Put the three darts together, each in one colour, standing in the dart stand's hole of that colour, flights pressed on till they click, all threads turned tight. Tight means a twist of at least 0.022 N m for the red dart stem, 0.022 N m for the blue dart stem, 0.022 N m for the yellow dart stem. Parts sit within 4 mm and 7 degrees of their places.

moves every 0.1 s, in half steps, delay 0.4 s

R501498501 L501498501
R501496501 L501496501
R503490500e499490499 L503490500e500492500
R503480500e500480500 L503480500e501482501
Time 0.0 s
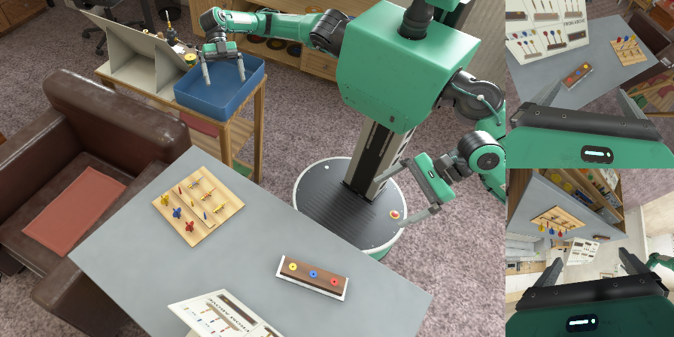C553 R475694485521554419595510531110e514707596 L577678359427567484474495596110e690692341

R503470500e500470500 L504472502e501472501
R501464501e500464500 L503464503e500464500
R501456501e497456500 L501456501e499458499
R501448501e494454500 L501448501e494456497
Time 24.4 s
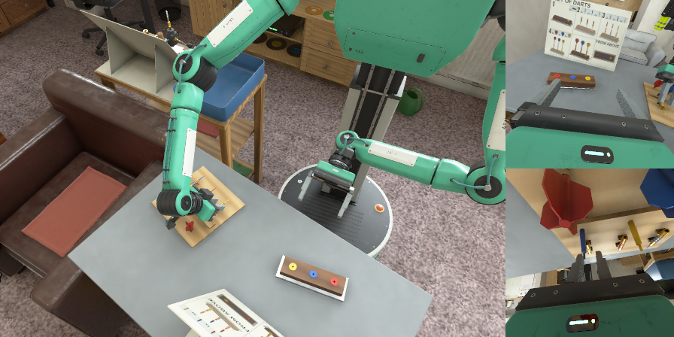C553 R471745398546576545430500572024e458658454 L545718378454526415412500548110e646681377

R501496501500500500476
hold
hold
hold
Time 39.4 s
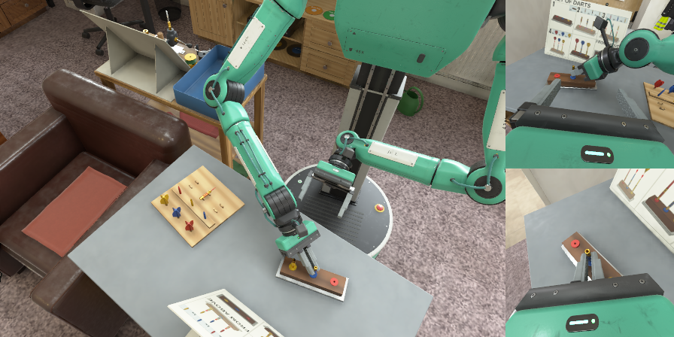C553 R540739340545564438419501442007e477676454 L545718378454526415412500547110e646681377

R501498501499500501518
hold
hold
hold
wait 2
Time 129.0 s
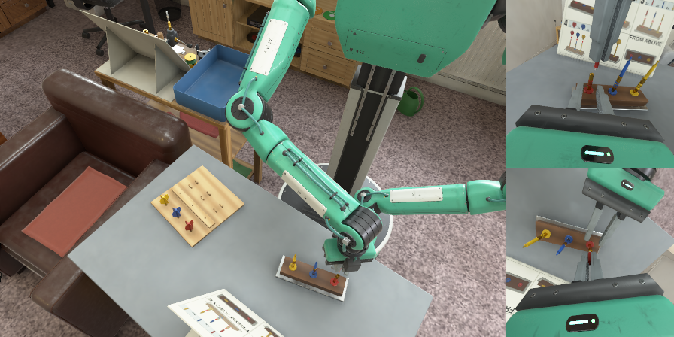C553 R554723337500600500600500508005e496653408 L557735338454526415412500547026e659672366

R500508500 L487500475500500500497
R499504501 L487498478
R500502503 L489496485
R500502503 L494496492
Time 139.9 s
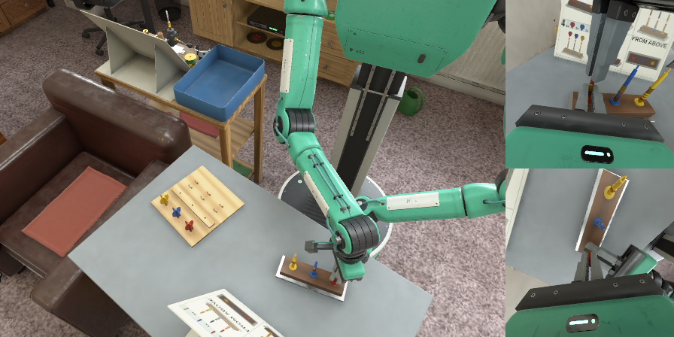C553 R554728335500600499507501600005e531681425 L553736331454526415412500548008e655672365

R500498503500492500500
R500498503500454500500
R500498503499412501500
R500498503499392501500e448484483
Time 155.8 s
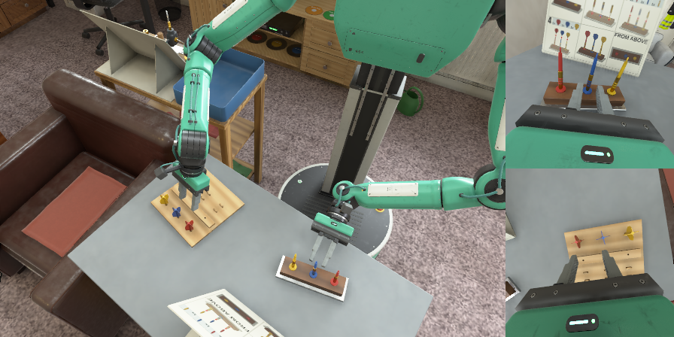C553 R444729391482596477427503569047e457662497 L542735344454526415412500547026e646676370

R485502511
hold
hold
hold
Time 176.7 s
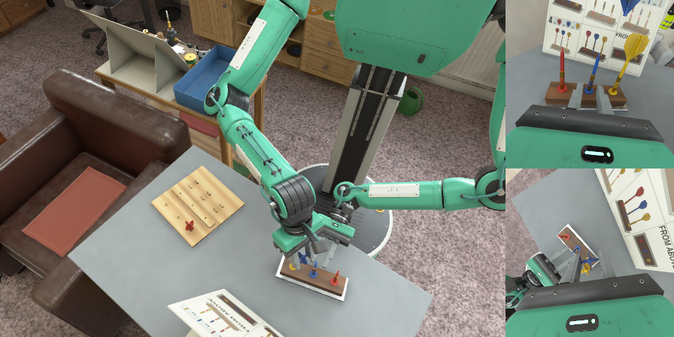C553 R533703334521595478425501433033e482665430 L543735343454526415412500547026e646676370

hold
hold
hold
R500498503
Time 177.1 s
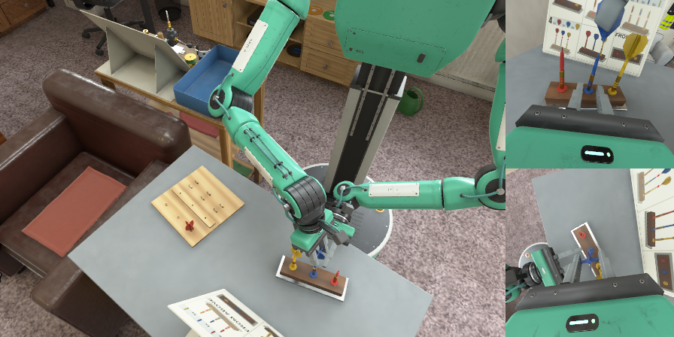C553 R540713340527594479438500421033e483669433 L542735343454526415412500547026e646676370

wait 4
R500498503
R499500504
hold
hold
hold
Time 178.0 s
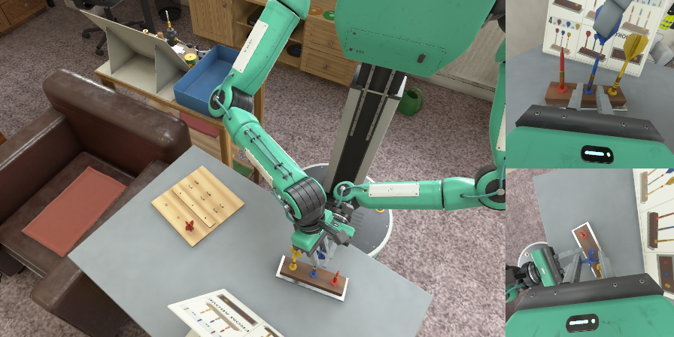C553 R540713340527594479438500421033e483669433 L542735343454526415412500547026e646676370

R501502501496500499500
R500504503493500499500
R500506503
R500506500
R501504501
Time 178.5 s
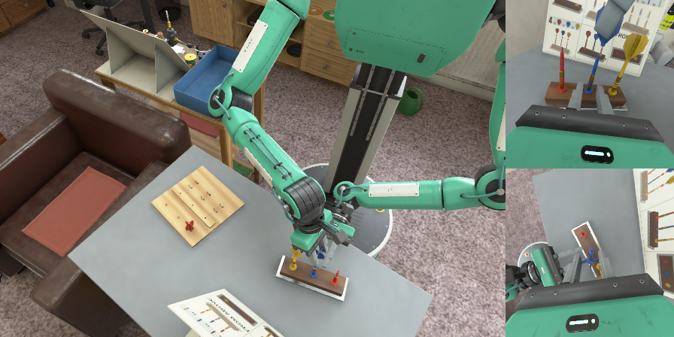C553 R540714340527594478438499421033e482669434 L542735343454526415412500547026e646676370

R501500501
hold
hold
hold
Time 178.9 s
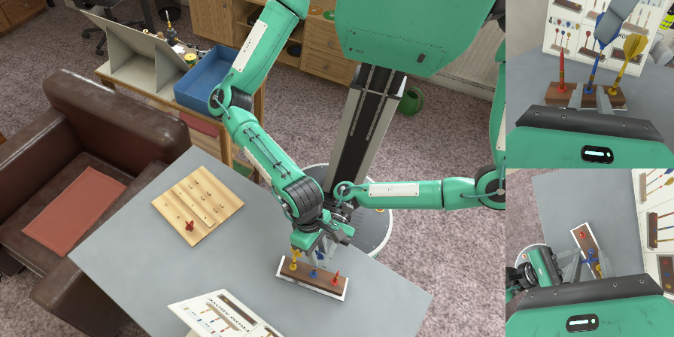C553 R540715340527593476438498422033e482670435 L542735343454526415412500547026e646676370

R503500500
R504502498
R504502498
R501502501
R500504503
R500506503
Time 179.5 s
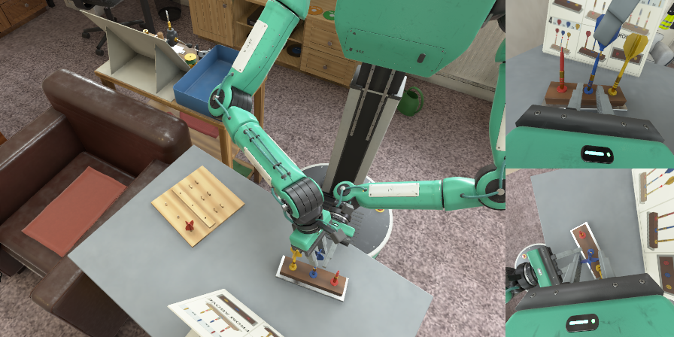C553 R540715340527593476438498422033e483670435 L542735343454526415412500547026e646676370

R501508501
R503508503
R503512503
R500516503
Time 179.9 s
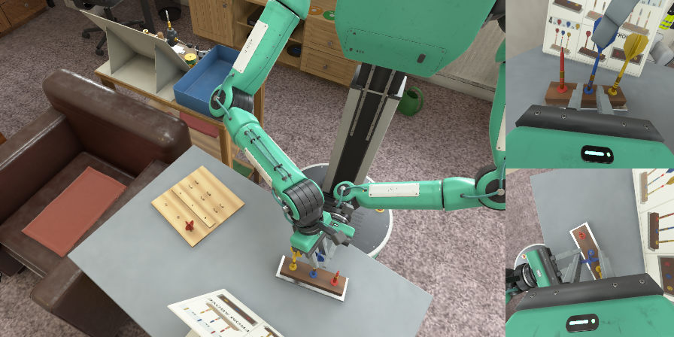C553 R540717340527593476438498422033e483671435 L542735343454526415412500547026e646676370

R500520503
R500522503
hold
hold
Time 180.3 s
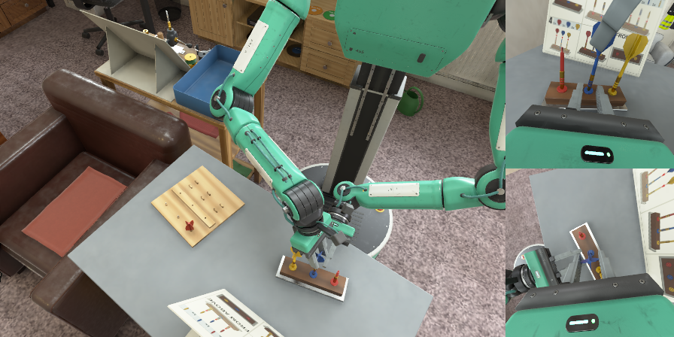C553 R540718340527593476438498422033e483671435 L543735343454526415412500547026e646676370

R503504503506500500500
R506496500510500501500
hold
R503496500504500501500
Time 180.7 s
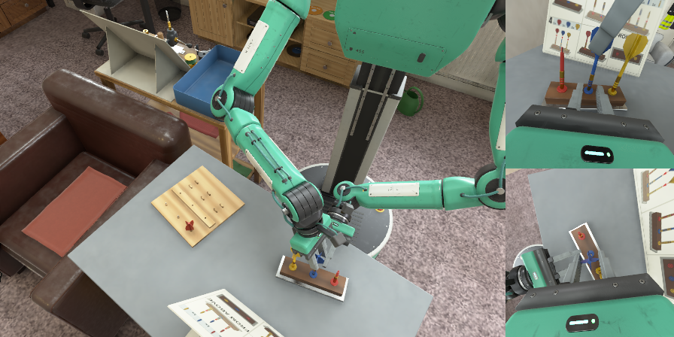C553 R540719339527593475438498421033e484671436 L543735343454526415412500547026e646676370

hold
hold
R500500503
R501502501
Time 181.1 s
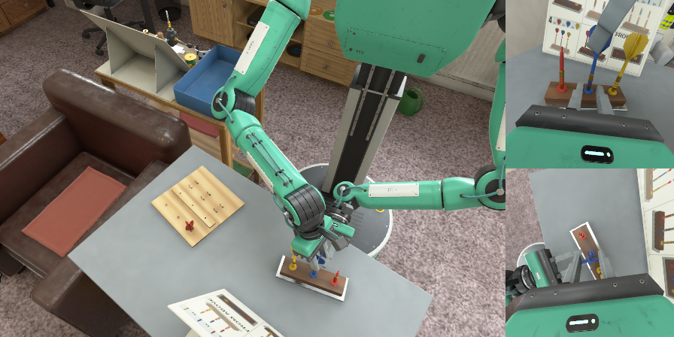C553 R541719339527594480438501421033e485670433 L542735343454526415412500547026e646676370

hold
R501500501497500500500
hold
R500500503499500501515
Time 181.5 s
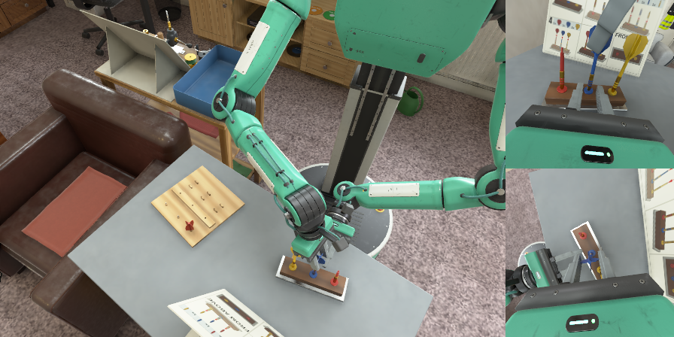C553 R541719339527594481438502421033e485670433 L542735343454526415412500547026e646676370

hold
hold
hold
hold
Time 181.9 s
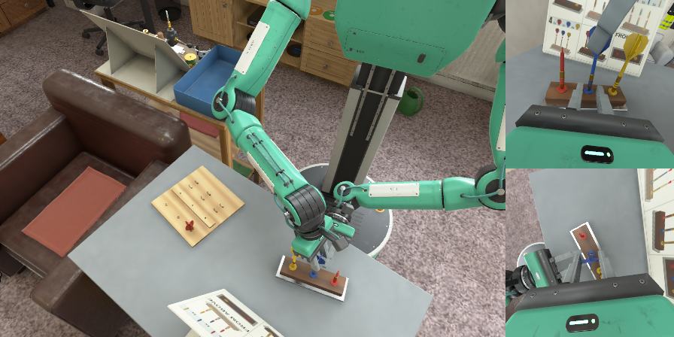C553 R541719339527594479438500421036e485671433 L542735343454526415412500547026e646676370

hold
hold
R501482501
R500462500
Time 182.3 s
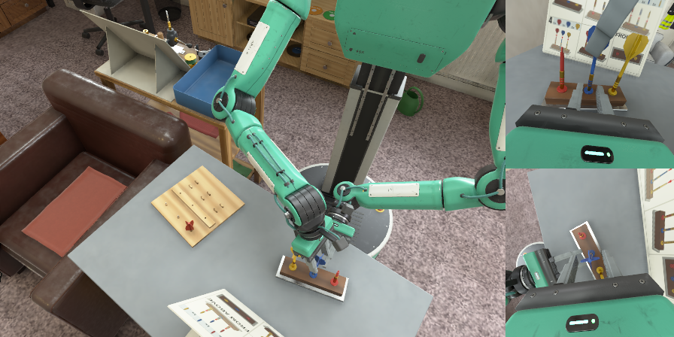C553 R541719339526594479438500421048e485671433 L542735343454526415412500547026e646676370

R491438495500504500500
R478426486501510501500
R443448468506528502500
R410482460509544502500
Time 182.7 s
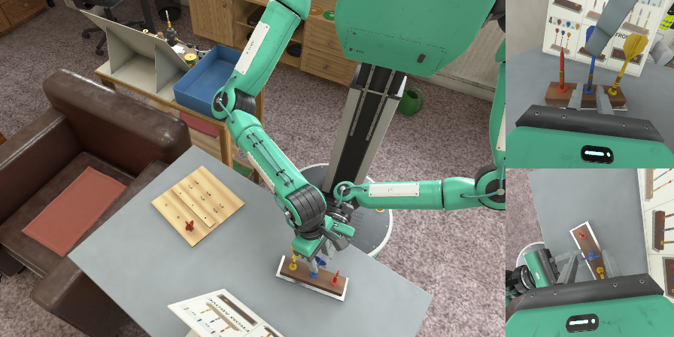C553 R541716339527594479438500421048e484670433 L542735343454526415412500547026e646676370

R390504488506552502500
R385514527504554504500
R387516555503552503500
R392518565502550504500
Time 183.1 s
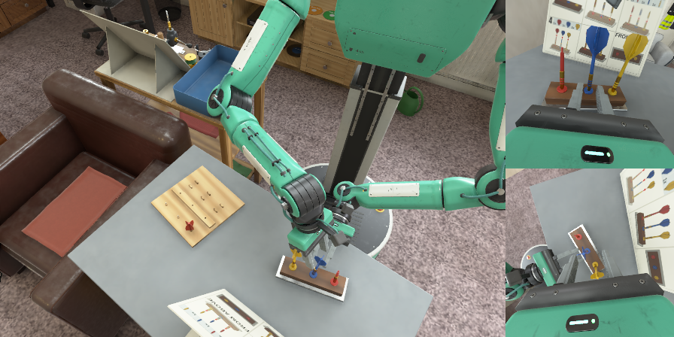C553 R532705334522595478427501432048e481665429 L543735343454526415412500547026e646676370

R398524567502550504500
R400530564500550503500
R400534564499548501500
R400538564497548500500e472502577
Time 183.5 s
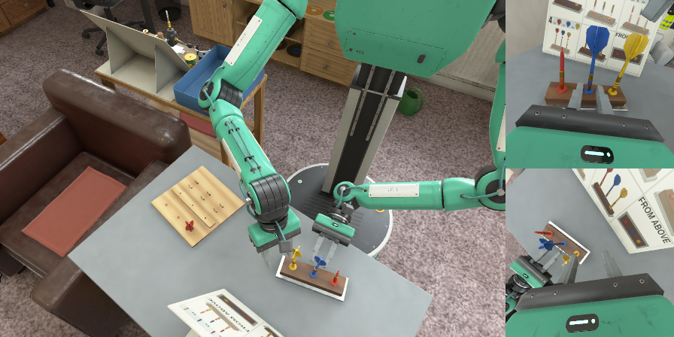C553 R505709341509596475405501469048e472667443 L542735343454526415412500547026e646676370

R402540563496548502500e476500572
R402544563496548502500
R405546562496550502500
R409548561495548503500
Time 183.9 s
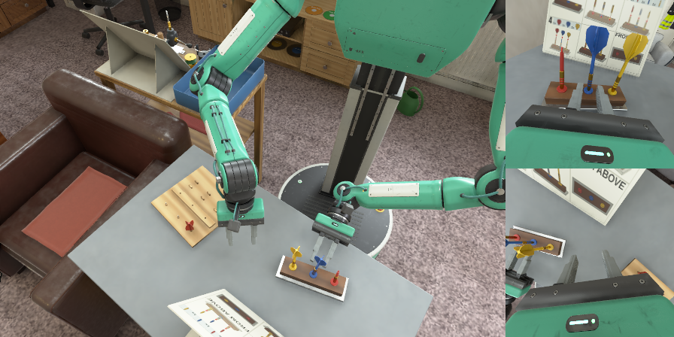C553 R485715354499596473400500501048e465668461 L542735343454526415412500547026e646676370

R417544555495542503500
R428538548496538502500
R450526533496526502500
R471516520497516503500
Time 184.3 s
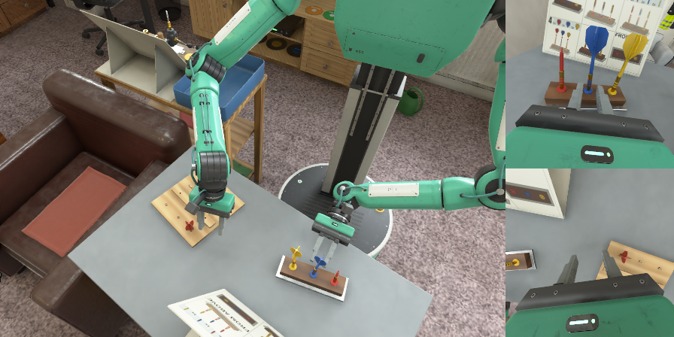C553 R464725367488595472407500538048e462669476 L542735343454526415412500547026e646676370

R488506511499508501500
hold
hold
hold
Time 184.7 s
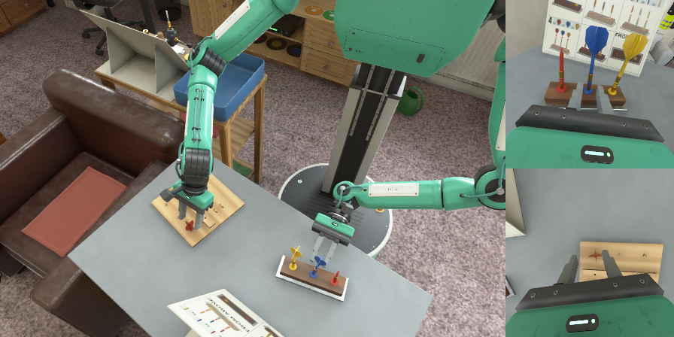C553 R450733376480594472419500559048e463670483 L542735343454526415412500547026e646676370

hold
hold
hold
R504496498
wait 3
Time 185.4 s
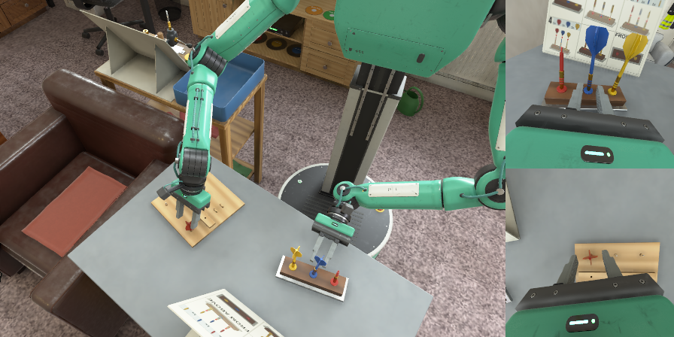C553 R449733376479594473420500560048e463670484 L542735343454526415412500547026e646676370

R504512501500502500497
R506528500500504500500
R504534498
R501530501
R501518501
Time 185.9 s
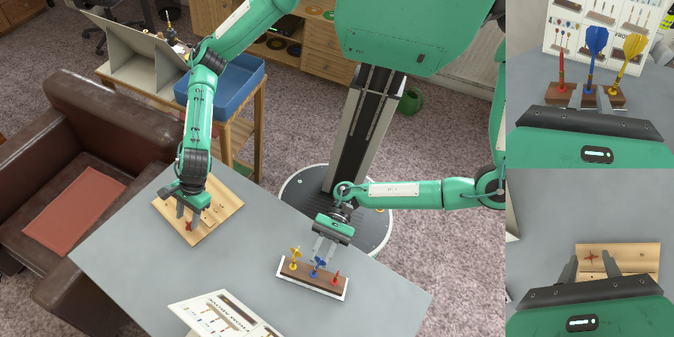C553 R449734376479594473420500560048e463670483 L542735343454526415412500547026e646676370

hold
hold
hold
hold
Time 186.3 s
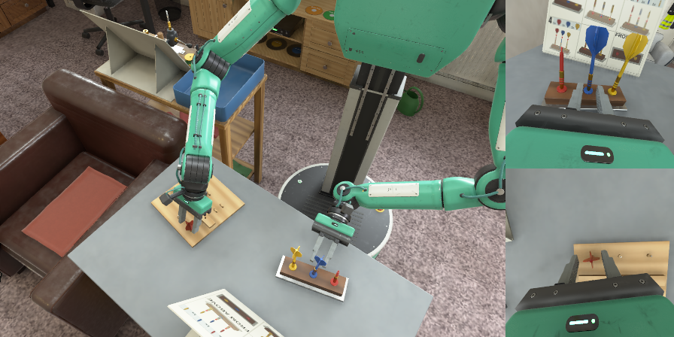C553 R449741376479594473421500562045e466672482 L542735343454526415412500547026e646676370

R500502506
R499508507501500501500
R500510506
R503506500
R503502500
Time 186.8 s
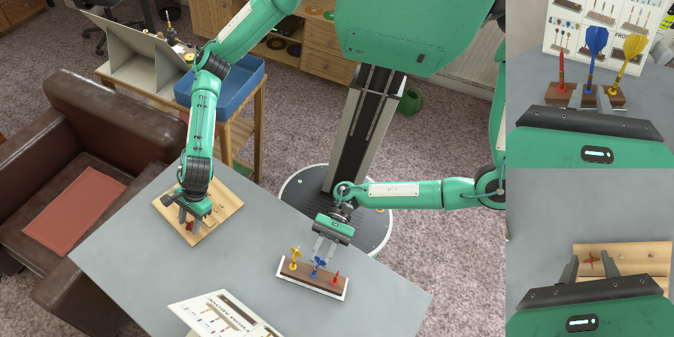C553 R449741376479594473421500562045e466672482 L542735343454526415412500547026e646676370

hold
R503498503500500500479
hold
hold
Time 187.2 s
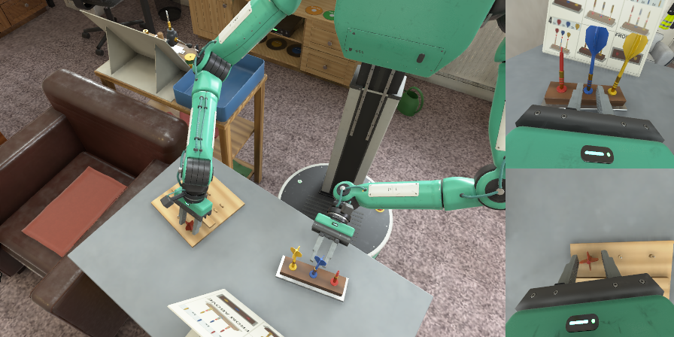C553 R449743376479594474421499562045e466673482 L542735343454526415412500547026e646676370

R503496500
hold
R503492500
R501490501
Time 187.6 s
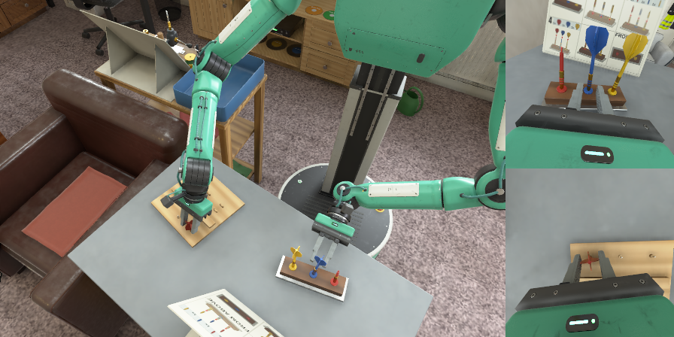C553 R449743376479594474421499562033e466673482 L542735343454526415412500547026e646676370

R501484501
R501482501
R501480501
R501480501
R503484500
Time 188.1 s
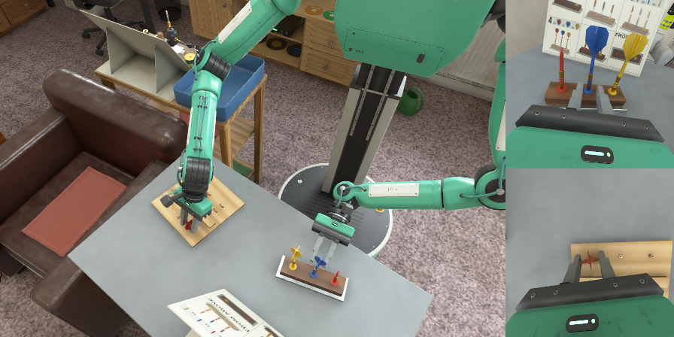C553 R449742376479594474421499562033e466672482 L542735343454526415412500547026e646676370

hold
hold
hold
R503498503
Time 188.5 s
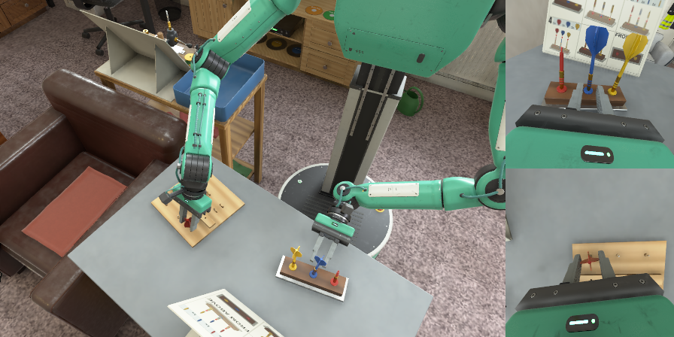C553 R449738376479594474421500562033e465671482 L542735343454526415412500547026e646676370

hold
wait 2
R501480501
R503460500
R508432497500496500500e479478500
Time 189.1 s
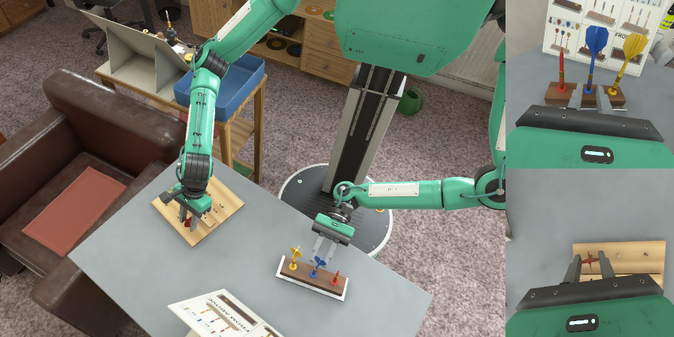C553 R449738376479594474421499562033e465671483 L542735343454526415412500547026e646676370

R519412493500492500500e474472493
R547410474503484500500
R575424457504474498500
R597448442506466500500
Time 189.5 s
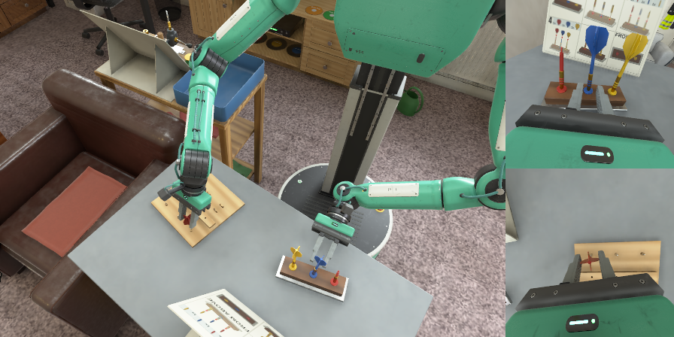C553 R450728376479594473420499560033e462669483 L542735343454526415412500547026e646676370

R607466437507460498500
R611476438507460498500
R610476439504460498500
R611476438504460498500
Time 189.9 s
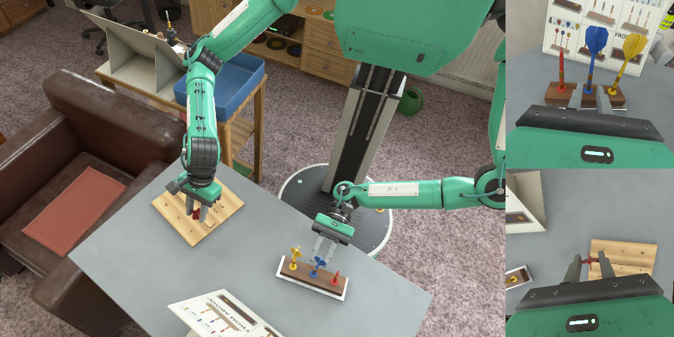C553 R463715368484595473411498546033e461667475 L542735343454526415412500547026e646676370

R611476438505460497500
R609476437504460498500
R609476437500460497500
R611476438497460497500
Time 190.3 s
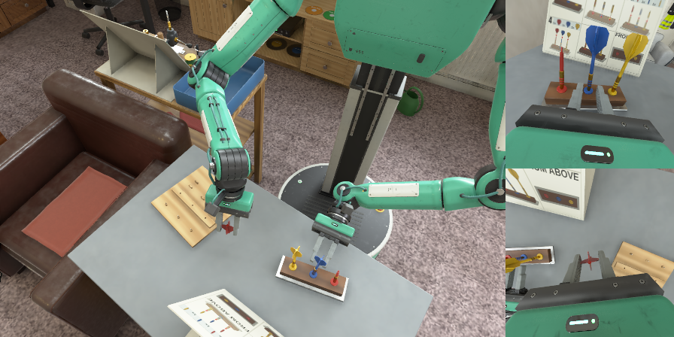C553 R487710354494596473401498517033e467669458 L542735343454526415412500547026e646676370

R611474438499458499500
R610474439499458499500
R608472441497460497500
R606460455497458497500
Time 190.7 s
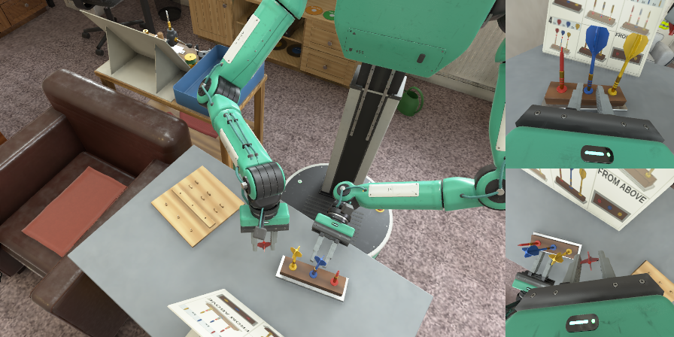C553 R510706340504597474401500486033e476668440 L542735343454526415412500547026e646676370

R602452475497456497500e537470440
R593484510496454496500
R579528538494454495500
R555564541493460496500
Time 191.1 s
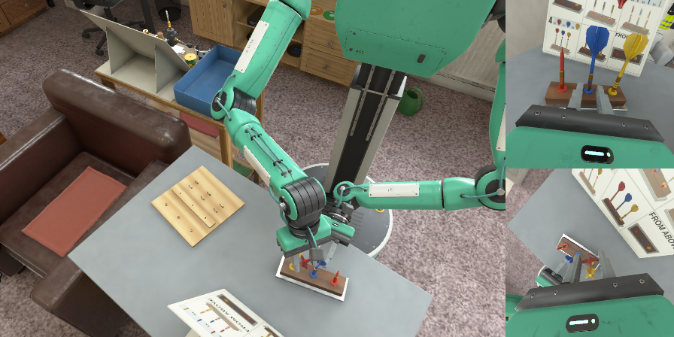C553 R534699327513596476410501456033e488664423 L543735343454526415412500547026e646676370

R534576528493468496500
R519564514496478496500
R510538506497486497500
R506516505
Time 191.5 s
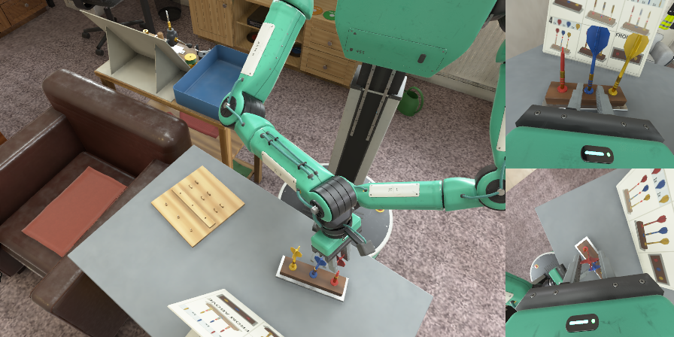C553 R552705333524595478432501427033e491666422 L543735343454526415412500547026e646676370

R502504504
hold
hold
hold
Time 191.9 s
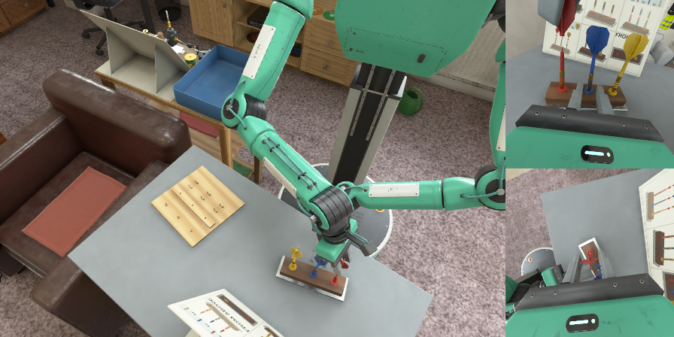C553 R554713334527594479439500421033e492669425 L543735343454526415412500547026e646676370

hold
hold
R499498504
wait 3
R501502501
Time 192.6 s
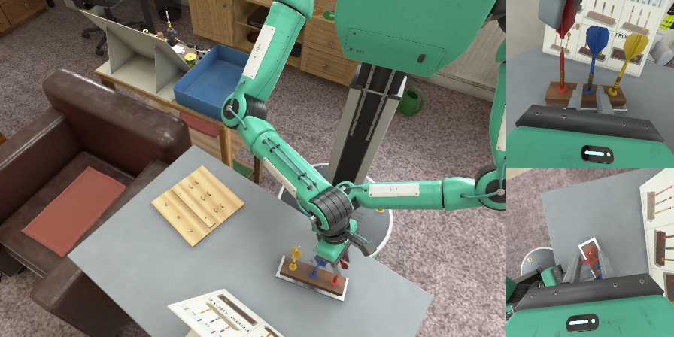C553 R553713334527594479438500421033e492669425 L543735343454526415412500547026e646676370

R501506499
R501508499
R500506500
hold
R500500503
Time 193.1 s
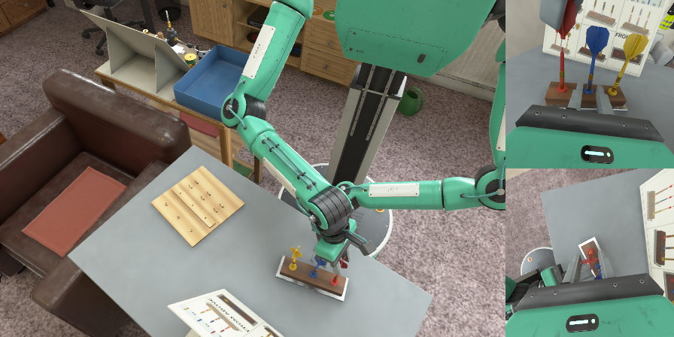C553 R553714334527594479438500421033e492669425 L543735343454526415412500547026e646676370

hold
hold
hold
R501500501
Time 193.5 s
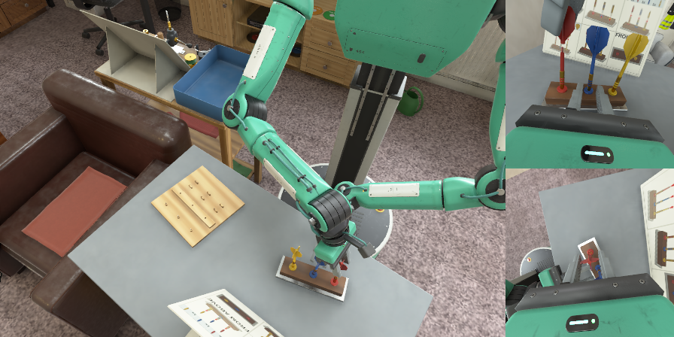C553 R553715334527594479438500421033e492670426 L543735343454526415412500547026e646676370

R501502501
R501504501
R501504501
R501504501
R501506501
R500508503
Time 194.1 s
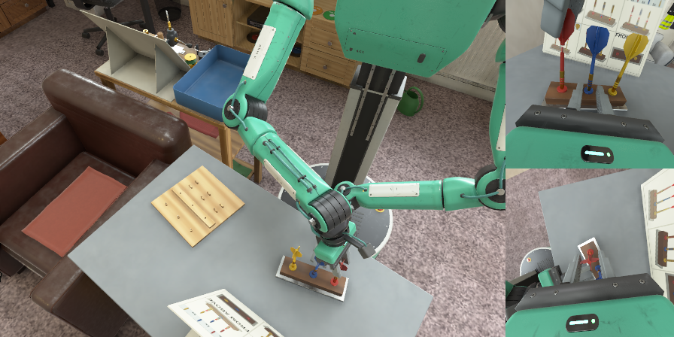C553 R554716333527594479438500421033e493670426 L543735343454526415412500547026e646676370

R500510503
R500512503
R500516503
R500520503
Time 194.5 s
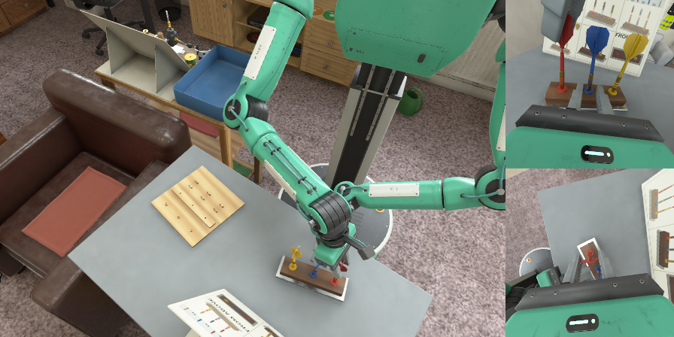C553 R554717333527594479438500421033e493670426 L543735343454526415412500547026e646676370

R502522504
hold
hold
R500516503
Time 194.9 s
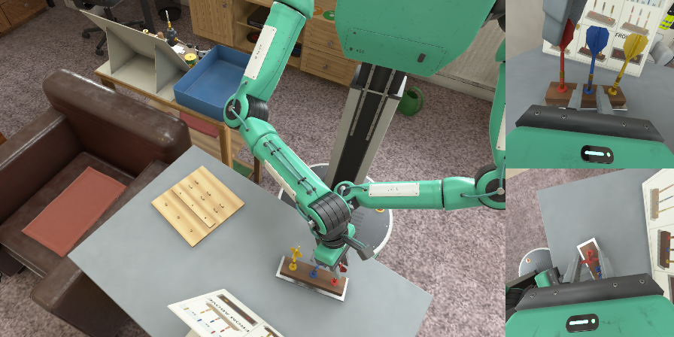C553 R554719333528594479438500421033e493671426 L543735343454526415412500547026e646676370

hold
R500514503
R506506505503500505500
R509498508503500508500
R509496505503500505500
